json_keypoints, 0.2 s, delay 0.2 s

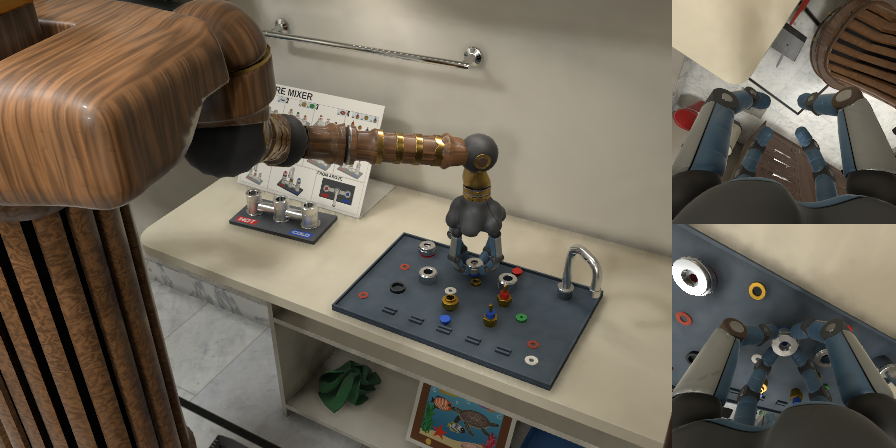R 679 -451 45, 1 0 -100, -47 -88 0, 32, tips 0 -25 178, 26 0 178, 0 27 177, -26 1 178. L 437 299 276, 0 0 -100, -26 -96 0, 60, tips 0 40 179, 39 0 179, 0 -40 179, -40 0 179. Base. Camera -692 -786 1067, 75 37 -54, 40 -91 -6
{"right": {"points": [678.8, -450.4, 165.4, 691.8, -427.5, 45.4, 667.1, -473.6, 45.4], "thumb": [0.0, -24.5, 177.7], "index": [26.3, 0.4, 177.7], "middle": [0.2, 27.4, 177.4], "ring": [-25.8, 1.0, 177.7]}, "left": {"points": [436.2, 299.1, 395.5, 425.9, 260.7, 275.4, 447.1, 338.0, 275.6], "thumb": [0.0, 39.8, 178.8], "index": [39.4, 0.0, 178.7], "middle": [0.0, -39.8, 178.8], "ring": [-39.6, 0.0, 178.6]}, "base": [0.0, 0.0, 0.000]}

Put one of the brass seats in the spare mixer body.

{"right": {"points": [658.0, -416.4, 184.2, 667.4, -399.9, 64.2, 649.5, -433.2, 64.2], "thumb": [0.0, -1.7, 164.2], "index": [-6.6, 0.4, 157.7], "middle": [-0.3, -5.6, 157.3], "ring": [6.7, 0.0, 156.9]}, "left": {"points": [436.2, 299.4, 395.5, 425.9, 261.1, 275.4, 447.0, 338.1, 275.6], "index": [39.7, 0.0, 178.8], "middle": [0.0, -39.9, 178.5], "ring": [-39.9, 0.0, 178.8]}, "base": [0.1, 0.2, 0.000]}
